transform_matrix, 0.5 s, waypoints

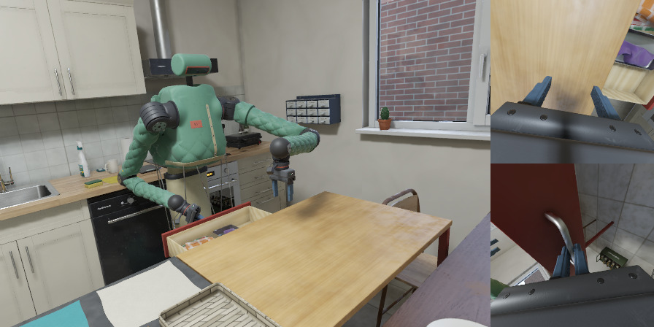R 335 -151 48, 74 42 -52, -57 -1 -82, 10. L 764 -13 259, 0 0 -100, -100 0 0, 76. Base. Camera 1664 -899 707, -77 60 -23, 63 78 -8
right matrix: 0.354 -0.572 0.740 0.335 -0.905 -0.010 0.425 -0.151 -0.235 -0.820 -0.521 0.048; gripper: 0.010
left matrix: -0.002 -1.000 -0.004 0.764 -1.000 0.002 0.000 -0.013 0.000 0.004 -1.000 0.259; gripper: 0.076
base: 0.000 0.000 0.000

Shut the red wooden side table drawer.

right matrix: 0.351 -0.575 0.740 0.534 -0.905 -0.006 0.425 -0.148 -0.240 -0.818 -0.522 0.046; gripper: 0.000
left matrix: -0.002 -1.000 -0.004 0.764 -1.000 0.002 0.001 -0.013 -0.001 0.004 -1.000 0.259
